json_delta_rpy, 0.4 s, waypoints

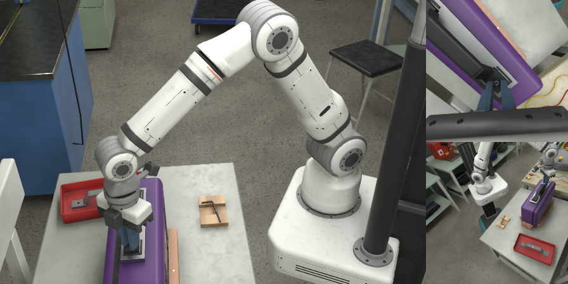R 409 398 974, 0 0 -100, -98 17 0, 12. Base. Camera -68 1035 1793, 32 -74 -59, -92 -39 -2

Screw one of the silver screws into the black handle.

{"arm": {"position": {"x": -5.5, "y": -1.8, "z": -0.4}, "rotation": {"roll": 0.0, "pitch": 0.0, "yaw": 55.4}}}
